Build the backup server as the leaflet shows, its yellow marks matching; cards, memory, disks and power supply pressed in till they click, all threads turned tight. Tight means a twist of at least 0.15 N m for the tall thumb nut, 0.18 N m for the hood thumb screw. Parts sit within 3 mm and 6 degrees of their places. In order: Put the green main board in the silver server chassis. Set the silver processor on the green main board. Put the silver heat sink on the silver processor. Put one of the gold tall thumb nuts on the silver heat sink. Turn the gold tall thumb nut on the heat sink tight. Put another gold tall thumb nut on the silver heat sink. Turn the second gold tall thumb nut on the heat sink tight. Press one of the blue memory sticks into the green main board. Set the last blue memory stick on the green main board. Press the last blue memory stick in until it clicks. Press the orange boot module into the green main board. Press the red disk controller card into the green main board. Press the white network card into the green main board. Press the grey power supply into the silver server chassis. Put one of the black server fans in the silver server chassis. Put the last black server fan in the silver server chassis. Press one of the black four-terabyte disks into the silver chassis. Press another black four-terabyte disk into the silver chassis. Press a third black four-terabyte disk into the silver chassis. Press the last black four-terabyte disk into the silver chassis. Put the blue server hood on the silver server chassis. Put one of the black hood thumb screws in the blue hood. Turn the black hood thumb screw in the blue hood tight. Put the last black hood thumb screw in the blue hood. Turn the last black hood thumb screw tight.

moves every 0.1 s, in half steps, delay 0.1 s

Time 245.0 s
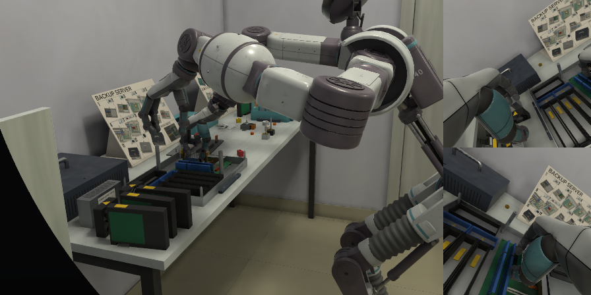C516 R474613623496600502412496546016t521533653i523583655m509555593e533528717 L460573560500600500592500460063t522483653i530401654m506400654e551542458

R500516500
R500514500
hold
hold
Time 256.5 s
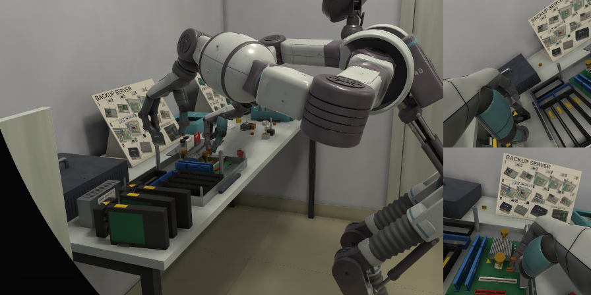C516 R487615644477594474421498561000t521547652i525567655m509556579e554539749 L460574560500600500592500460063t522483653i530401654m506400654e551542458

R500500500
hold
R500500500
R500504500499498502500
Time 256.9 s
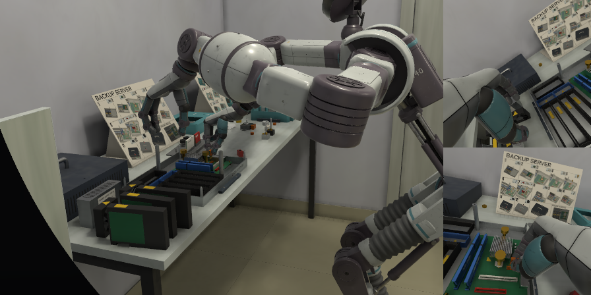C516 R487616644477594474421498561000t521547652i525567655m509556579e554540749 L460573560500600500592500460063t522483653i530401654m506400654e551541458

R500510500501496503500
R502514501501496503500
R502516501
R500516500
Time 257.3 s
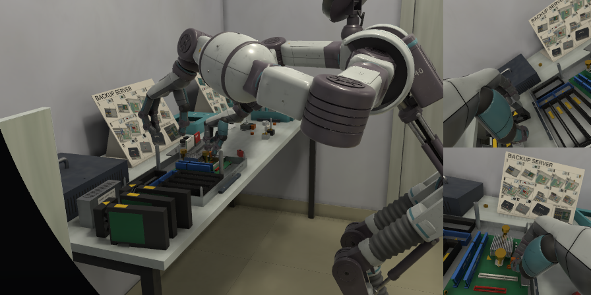C516 R487618644476594474419496559000t521547652i525567655m509556579e555541749 L460573560500600500592500460063t522483653i530401654m506400654e551541458

R500514500
R500508500
hold
hold
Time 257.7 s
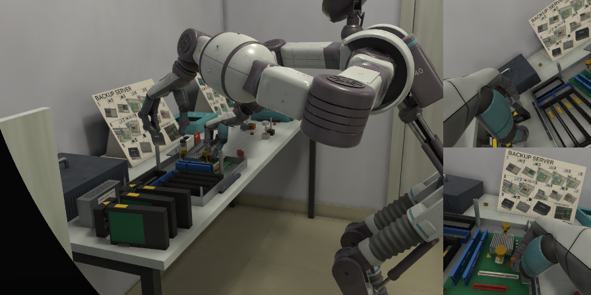C516 R487620644476593473419496559000t521547652i525567655m509556579e555544749 L460573560500600500592500460063t522483653i530401654m506400654e551541458

R500504500
R500510500
R500514500t508533486e498502499
R500518500
R500522500
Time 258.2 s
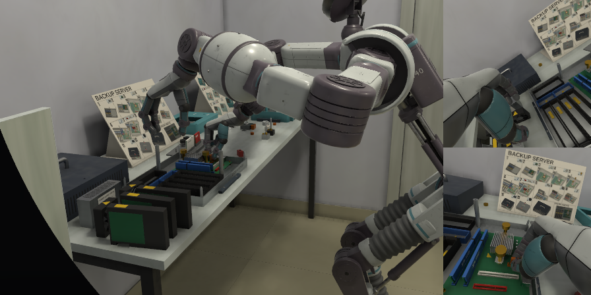C516 R487621644476593473419496559000t521547652i525567655m509556579e555544749 L460573560500600500592500460063t522483653i530401654m506400654e551541458

R500526500t504532486
hold
hold
R499518502
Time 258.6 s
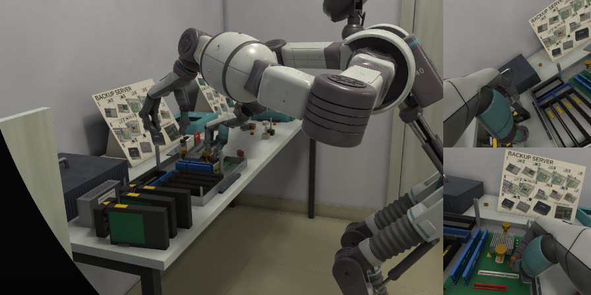C516 R487621644475593473419496559000t521547652i525567655m509556579e555544749 L461573560500600500592500460063t522483653i530401654m506400654e551541458

R499510502
R499504502
R500500500
R500498500
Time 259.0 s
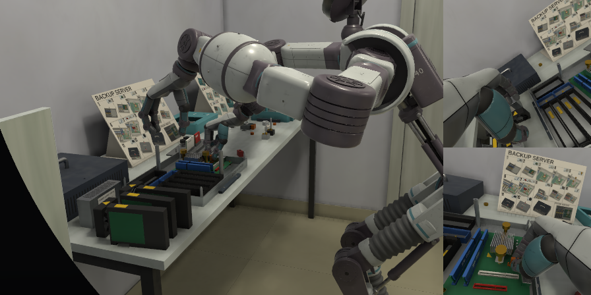C516 R487621644476593473419496559000t521547652i525567655m509556579e555544749 L460574560500600500592500460063t522483653i530401654m506400654e551541458

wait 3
Rt502517494i503483493
Rt500499500i500499500
Ri500501500
hold
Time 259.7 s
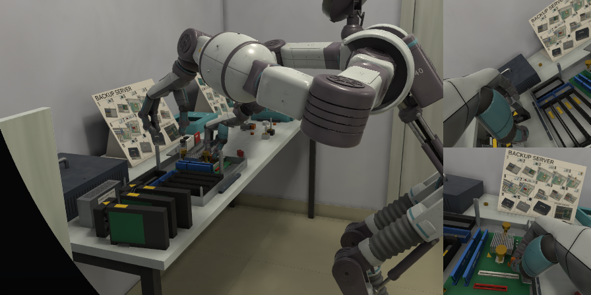C516 R487621644476593474419496559000t520546653i525568655m509556579e555544749 L460573560500600500592500460063t522483653i530401654m506400654e551541458

Rt500500499
Ri500500499
Rt500496500i499504500
Ri499504499
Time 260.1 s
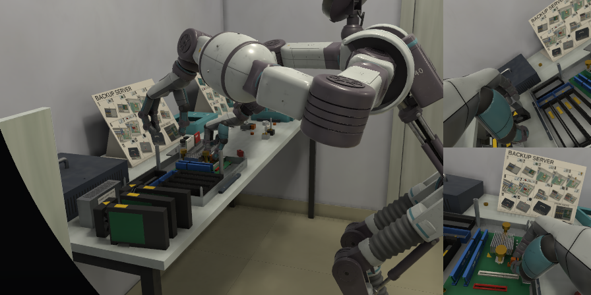C516 R487621644476593474419496559000t520544652i525569655m509556579e555544749 L460573560500600500592500460063t522483653i530401654m506400654e551541458

hold
Rt501499500i500503500m500501504
R500494500t501501501m500498508e501490503
R500484500t501501501m500496508e501480503
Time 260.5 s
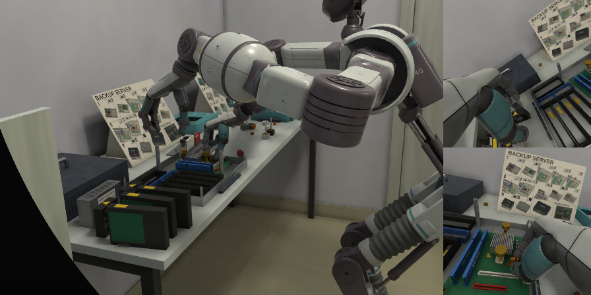C516 R487620644476593473419496559004t520541653i524574654m509556581e555544749 L460573560500600500592500460063t522483653i530401654m506400654e551541458

R500472500m500499507
R500464500m500502505
R500464500m500502504
R500468500m500500503
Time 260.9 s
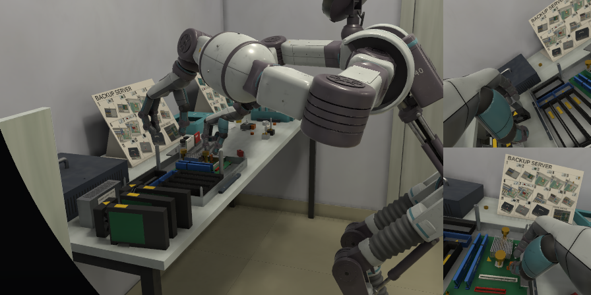C516 R487614644476593473419496559003t521542653i524575655m509555590e555540750 L460573560500600500592500460063t522483653i530401654m506400654e551541458

R500478500
Rm500499501e500488500
R500498500t500499500
hold
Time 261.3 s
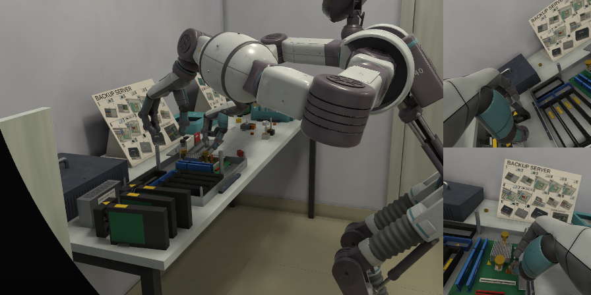C516 R487611644476593473419496559002t521542653i524575655m509554592e555537750 L460574560500600500592500460063t522483653i530401654m506400654e551541458

hold
R500482504t500497500i499503500
R497464512501498498500t500496500i499504500
R491452532504498498500e526460523
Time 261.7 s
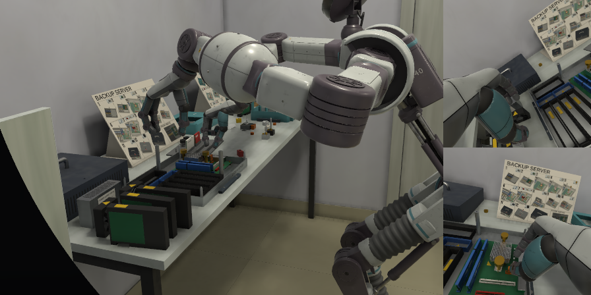C516 R487608644476594474419496559005t521540653i524576655m509554592e556536750 L460574560500600500592500460063t522483653i530401654m506400654e551541458

R487454555507498497500e537452531
R480466577512496496500i500501500
R476484591513494494500
R473500599513494494500e553486540
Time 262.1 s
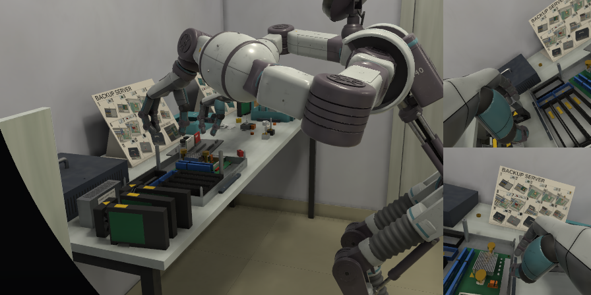C516 R484600657480596479418495556009t521537653i523578655m509554592e563528756 L460573560500600500592500460063t522483653i530401654m506400654e551541458

R475506600513494494500e552488537
R476508598515494495500e549486535
R474506597514494497500e546490529
R474510597514496497500e541494525
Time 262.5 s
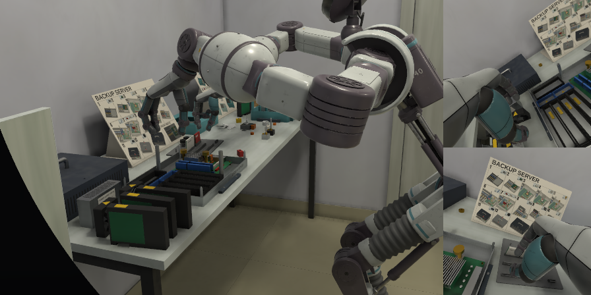C516 R479602678484598488415493552009t521537653i523579655m509554592e574525764 L460573560500600500592500460063t522483653i530401654m506400654e551542458

R474510597513496494500e539496524
R474510597513494494500e535496520
R477512594514494497500e533496518
R481510583513496499500
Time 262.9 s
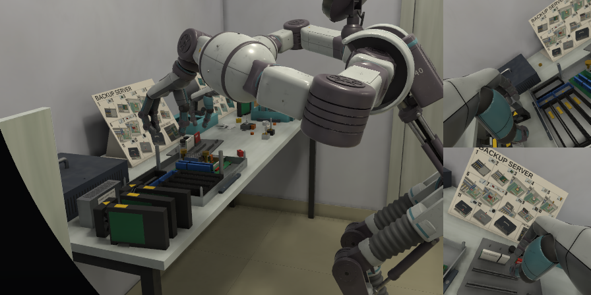C516 R474604699489599497412492548009t521537653i523579655m509554592e582524769 L460574560500600500592500460063t522483653i530401654m506400654e551541458

R484508568511498497500
R489514545507498497500
R491518525
R498514511
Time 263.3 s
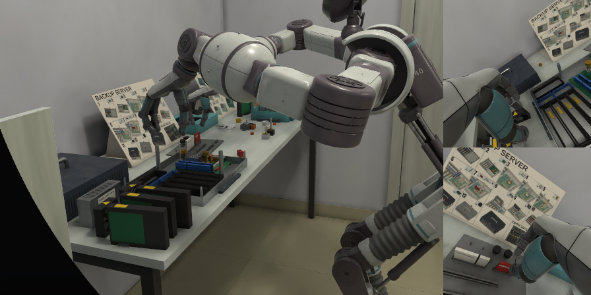C516 R471607711491600502411491545009t521537653i523579655m509554592e586525771 L460573560500600500592500460063t522483653i530401654m506400654e551542458

R501506503502500501500
hold
hold
R498514499
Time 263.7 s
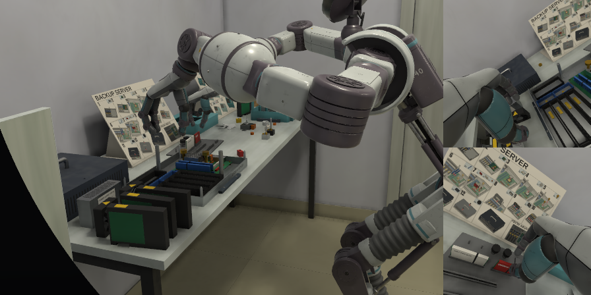C516 R471608712490599503411490545009t521537653i523579655m509554592e586526771 L460573560500600500592500460063t522483653i530401654m506400654e551542458

R498528499e492506497
R498538499
R498536499500498500500
R498532499
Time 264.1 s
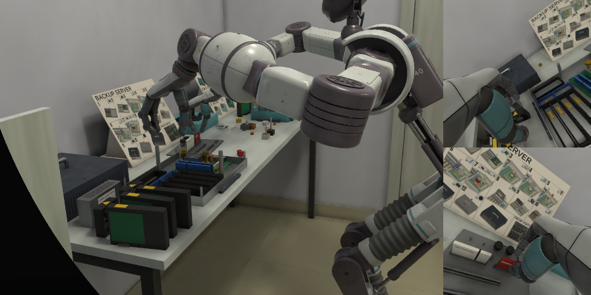C516 R471614712491600503411490545009t521537653i523579655m509554592e585527771 L460574560500600500592500460063t522483653i530401654m506400654e551542458

R500526500
hold
hold
R500500500
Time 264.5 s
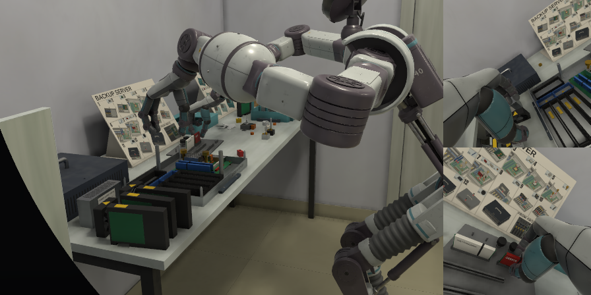C516 R471618712491600503411490544009t521537653i523579655m509554592e584531771 L460573560500600500592500460063t522483653i530401654m506400654e551542458

hold
R500500500
hold
Rt500505500i500497500
Rt500506500i500496500
Rt500506500i500496500
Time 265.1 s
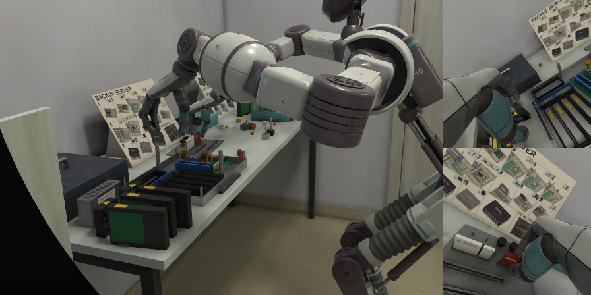C516 R471618712491600503411490544008t521538653i523578655m509554592e584531771 L460573560500600500592500460063t522483653i530401654m506400654e551542458

Rt500505500i500495500
Rt500505500i500495500
Rt500505500i500495500
Rt500505500i500495500
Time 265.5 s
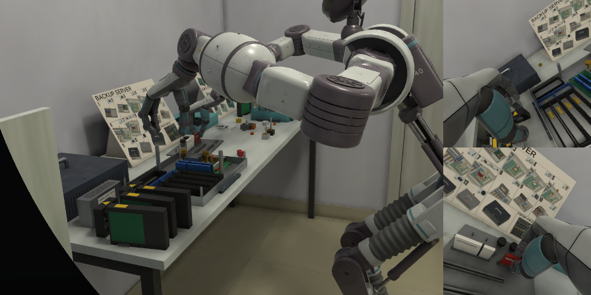C516 R471618712491600503411490544000t521545654i524572655m509554592e584531771 L460573560500600500592500460063t522483653i530401654m506400654e551542458

Rt501506498i501494498
Rt502518493i503482493m500500497
Rt504530486i506471486m500499496
Rt504533484i506468484
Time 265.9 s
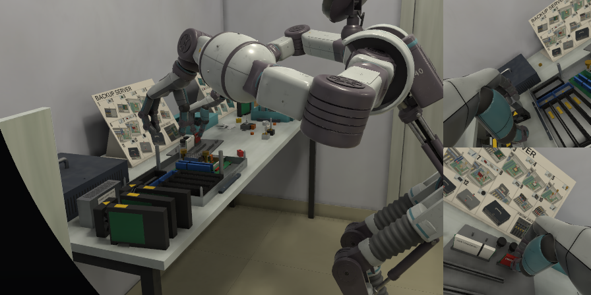C516 R471618712491600503411490544000t521548653i524570655m509554592e584531771 L460573560500600500592500460063t522483653i530401654m506400654e551542458

Rt505533485m500500496
Rm500500496
Ri506468484m500500496
Rm500500496
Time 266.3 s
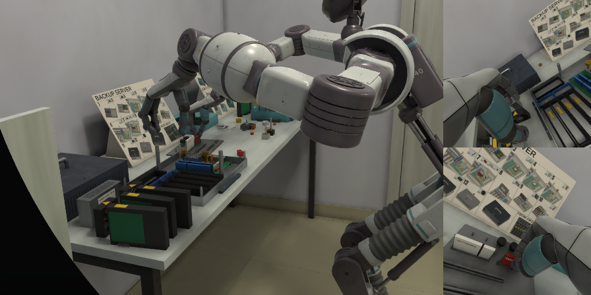C516 R471618712491600503411490544000t521549653i525569655m509554586e584531771 L460573560500600500592500460063t522483653i530401654m506400654e551542458

R500492500
R500476500m500500496
R500454500e507472500 Le500498500
R500434500e510460499
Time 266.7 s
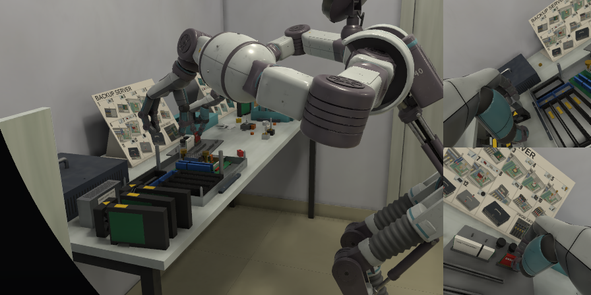C516 R471616712491600503411490544000t521549653i525569655m509554582e585530771 L460574560500600500592500460063t522483653i530401654m506400654e551542458

R500418496m500501498e512456500 Le500500500
R504406490e511454497
R509418470498502499500e497456489
R519448436e480468483
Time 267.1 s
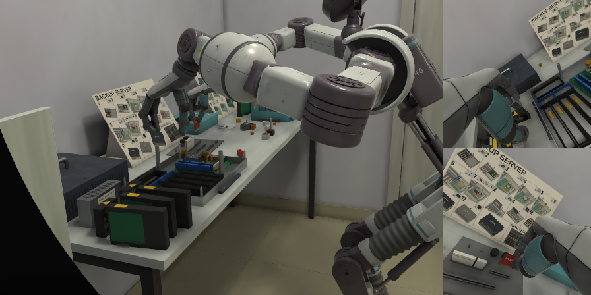C516 R471600711490599503411490544000t521549653i525569655m509555579e587521771 L460573560500600500592500460063t522483653i530401654m506400654e551541458

R525480407501504498500e455476470
R527494397501504498500e443484462
R527502397501504498500e440490460
R529502398e439486455
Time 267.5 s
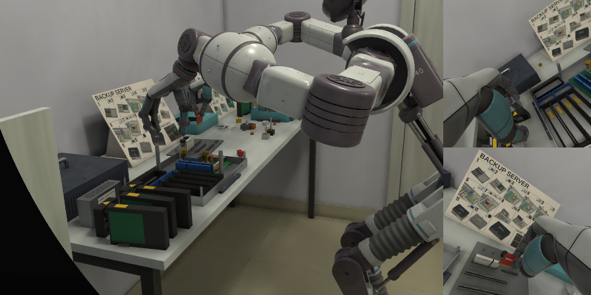C516 R475593695491600503412490546000t521549653i525569655m509555579e580516766 L460574560500600500592500460063t522483653i530401654m506400654e551542458

R529504398501504498500e433488449
R529504398e432494446
R528504395498504499500e433492441
R530502396498504499500e433490434
